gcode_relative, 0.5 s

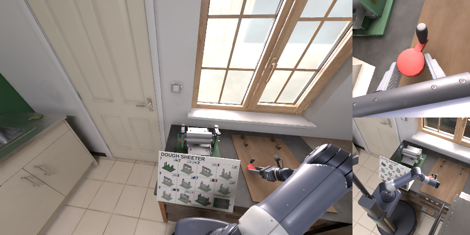R 474 -296 59, 51 53 -68, 50 -82 -27, 55. Base. Camera 27 161 798, 79 8 -61, 10 -99 0

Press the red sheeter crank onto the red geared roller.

G91 G1 X93.9 Y39.3 Z18.1 A21.7 B25.7 C-19.7 S43.4
